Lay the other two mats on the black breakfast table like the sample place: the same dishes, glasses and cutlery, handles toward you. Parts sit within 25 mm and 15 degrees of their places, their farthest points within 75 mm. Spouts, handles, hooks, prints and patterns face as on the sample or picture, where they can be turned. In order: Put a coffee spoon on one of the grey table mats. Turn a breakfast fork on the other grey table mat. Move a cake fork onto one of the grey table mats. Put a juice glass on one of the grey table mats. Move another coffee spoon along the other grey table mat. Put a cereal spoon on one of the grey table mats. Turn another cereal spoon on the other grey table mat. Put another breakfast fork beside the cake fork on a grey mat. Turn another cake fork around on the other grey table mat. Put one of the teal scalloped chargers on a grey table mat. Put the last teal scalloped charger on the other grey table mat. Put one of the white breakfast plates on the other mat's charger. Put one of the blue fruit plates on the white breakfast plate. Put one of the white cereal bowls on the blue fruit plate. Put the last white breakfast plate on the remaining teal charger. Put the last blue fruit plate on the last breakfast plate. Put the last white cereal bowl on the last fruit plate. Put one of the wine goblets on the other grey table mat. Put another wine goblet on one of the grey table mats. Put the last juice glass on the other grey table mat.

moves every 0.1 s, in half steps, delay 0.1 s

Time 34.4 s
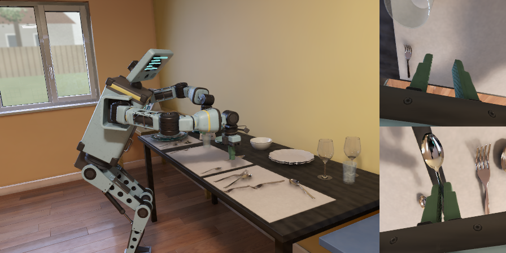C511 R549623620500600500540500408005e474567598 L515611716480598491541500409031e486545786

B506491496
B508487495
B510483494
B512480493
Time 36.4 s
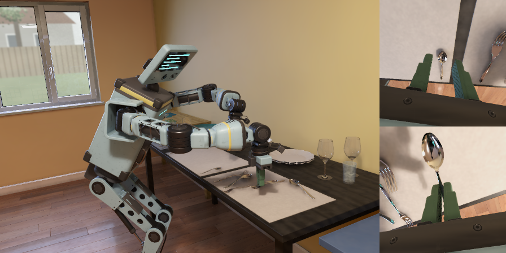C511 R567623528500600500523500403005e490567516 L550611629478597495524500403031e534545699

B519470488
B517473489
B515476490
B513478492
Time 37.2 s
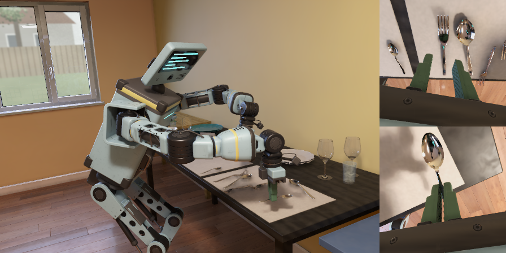C511 R569623498500600501518501402005e491567493 L558611599478597496519501402031e545545674

hold
hold
hold
hold
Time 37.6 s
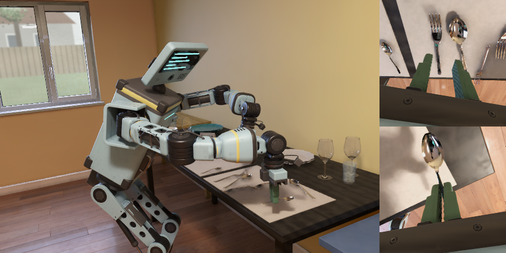C511 R569623495500600501517501402005e492567491 L559611596478597496519501402031e546545671

hold
hold
R506500508500492500500 L490514482501486494500
R511500516500482500500 L478530462503468486500
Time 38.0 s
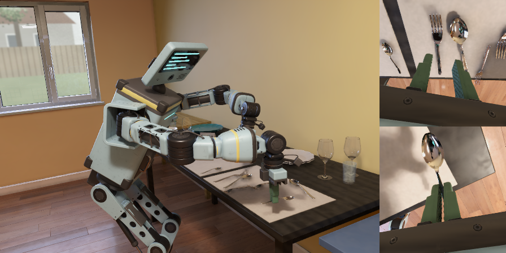C511 R569623495500600500517500402005e492567491 L559611597478597496519500402031e546545671

R516500520497476499500 L468542444508454480500
R519500521499474498500 L464546437511448478500
R518500522500476500500 L466542444509452482500
R514500517500480500500 L476532458507464485500
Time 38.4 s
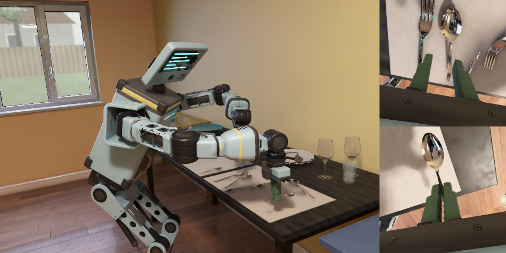C511 R572623499500600500534500406005e495567494 L552619586493600497548501412031e545544661

R510500510500488500500 L488518479504480492500
hold
L500500500
hold
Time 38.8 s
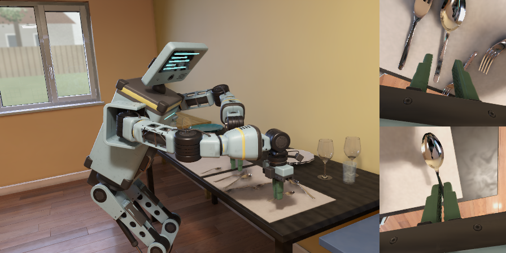C511 R574623502500600500543500409005e497567496 L549624580500600500563500422031e543544653

R499504498 L499502498
R499522498 L492512491
R501542497 L485526486501500497500
R501550497 L485540486
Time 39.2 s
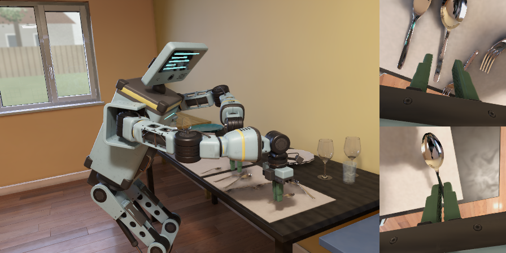C511 R574626502500600500542500409005e497568496 L548625579500600500562500422031e543544652

R502546499 L490546490
R503536501499500498500 L497544495
R501526502 L500536500
R500518500 L500526500
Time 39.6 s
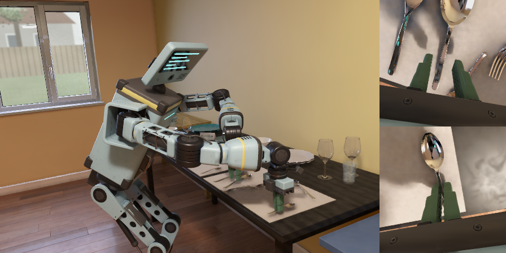C511 R575636502500600500542500409005e497572498 L546635577500600500562500422031e542549648

R499514498 L500520500
L498512501
hold
R500500500 L500500500
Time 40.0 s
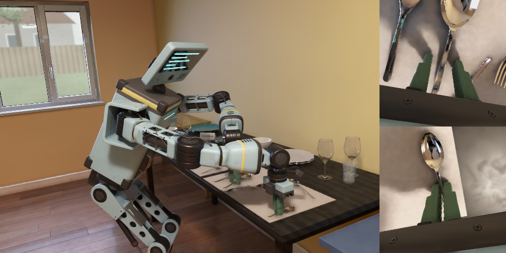C511 R575638501501600500542500409005e497573498 L546638577501600500562500422031e542552648

R500500500500500500517 L500500500500500500468
hold
hold
hold
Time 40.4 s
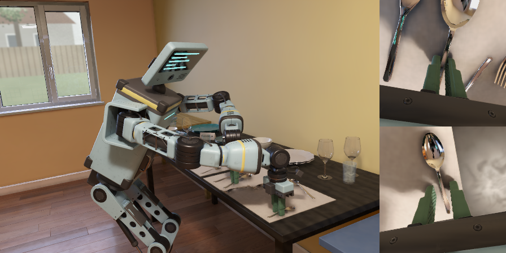C511 R575638501501600500542500409022e497573498 L546638577501600500562500422009e542552648

hold
hold
hold
hold
R500480500500498500500 L500478500
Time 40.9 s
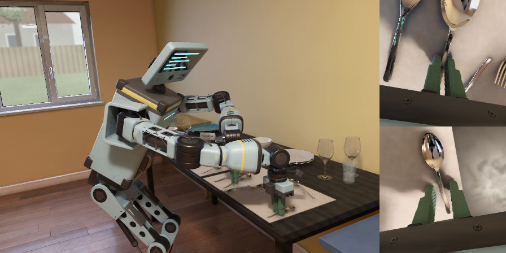C511 R575638501501600500542500409022e497573498 L546638577501600500562500422008e542552648

R498460501501494502510 L495456506500504500500
R492448498500478500500 L475444534500518500500
R485446496500456500500 L451448563501532502500
R481460494500440500500 L434464587501544502500e509448576
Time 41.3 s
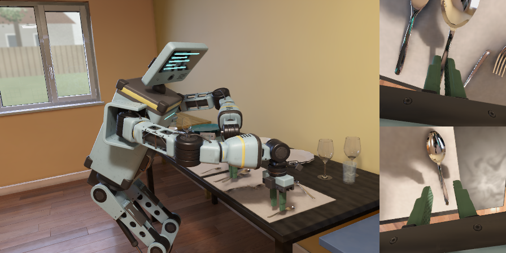C511 R574631501500600500549500413032e496570496 L543631580501600500558500418008e543547652

R478476493500432500500 L423480600501552502500
R477486492498432501500 L421488604501552502500
R479488490498436501500 L425488599501550502500
R483492493500446500500 L436490583501542502500
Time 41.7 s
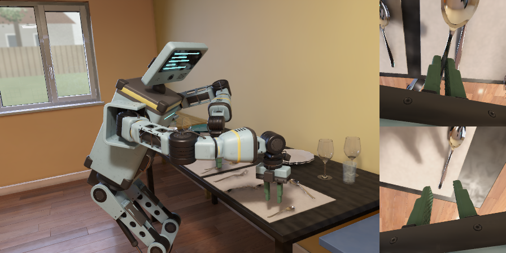C511 R569624499500600500584500446032e492567491 L528625601500600500525500403008e544537669

R487494495500460500500 L452494560500532500500
R493496497500478500500 L474498533500518500500
hold
hold
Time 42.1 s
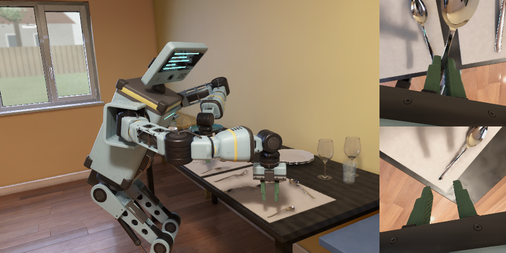C511 R566623498500600500597500475032e489566489 L517623614500600499501499400008e544535679

L500500500
B500500501
B501498508
B503494522
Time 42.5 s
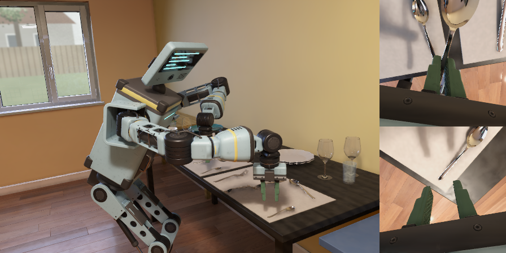C511 R566623498500600500597500475032e489566489 L517623614500600499501499400008e544535679

B506490539
B508486552
B509483561
B510482567
